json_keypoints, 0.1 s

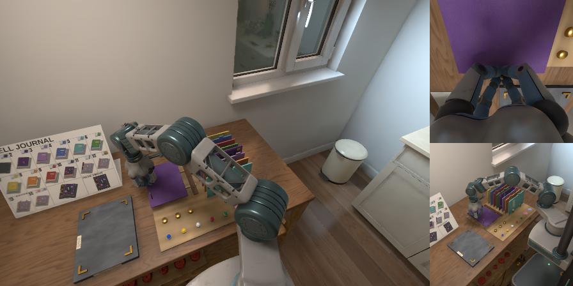R 596 241 85, 1 -7 -100, -75 66 -5, 0, tips 0 -9 156, 10 0 158, 0 10 157, -9 0 158. Base. Camera 18 135 795, 69 -24 -69, -33 -94 0
{"arm": {"points": [595.1, 249.4, 204.5, 603.5, 234.8, 85.2, 588.6, 248.0, 84.2], "thumb": [0.0, -8.7, 156.3], "index": [9.9, 0.0, 157.7], "middle": [0.0, 9.9, 156.8], "ring": [-8.6, 0.0, 157.8]}, "base": [0.0, 0.0, 0.000]}

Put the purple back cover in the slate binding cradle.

{"arm": {"points": [575.0, 288.2, 215.1, 583.4, 270.4, 96.3, 568.4, 283.6, 94.9], "thumb": [0.0, 12.4, 142.3], "index": [-25.1, 0.0, 130.7], "middle": [0.0, -23.1, 131.8], "ring": [27.4, 0.0, 129.8]}}
